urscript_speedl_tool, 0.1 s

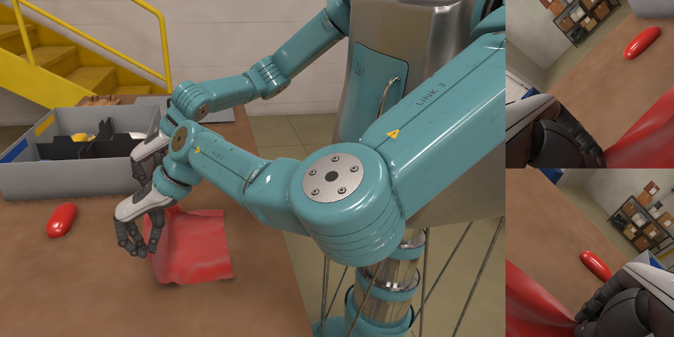R -232 427 699, -1 100 0, -99 -1 -14, 0, tips 13 38 125, 21 52 126, 4 51 126. L -193 426 488, -1 100 -1, 98 1 19, 0, tips 14 -36 125, 17 -50 125, 4 -50 126. Base. Camera 510, 0 48 88, 100 0 0

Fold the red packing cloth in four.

speedl(in_tool([0.000, -0.020, -0.103, -0.10, -0.02, -0.09]), a=5) # right
rq_move(254) # right
set_thumb([0.000, 0.000, 0.000]) # right
set_index([0.000, 0.000, 0.000]) # right
set_middle([0.000, 0.000, 0.000]) # right
speedl(in_tool([0.000, 0.022, -0.104, 0.00, 0.00, 0.00]), a=5) # left
rq_move(255) # left
set_thumb([0.000, 0.000, 0.000]) # left
set_index([0.000, 0.000, 0.000]) # left
set_middle([0.000, 0.000, 0.000]) # left
set_base([0.000, 0.000, 0.00])
